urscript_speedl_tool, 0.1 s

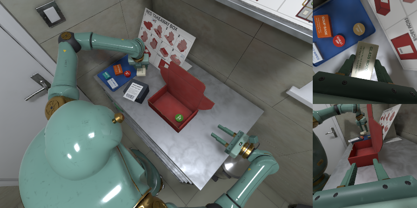R 262 687 202, -69 21 69, 70 -1 71, 45. L -123 696 616, -1 96 26, 100 1 1, 54. Base. Camera 1670, -4 89 46, 100 4 0

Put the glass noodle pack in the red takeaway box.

speedl(in_tool([0.000, 0.000, 0.000, 0.00, 0.00, 0.00]), a=5) # right
rq_move(151) # right
speedl(in_tool([-0.197, 0.143, -0.051, -0.20, 0.01, 0.98]), a=5) # left
rq_move(147) # left
set_base([0.000, 0.000, 0.00])
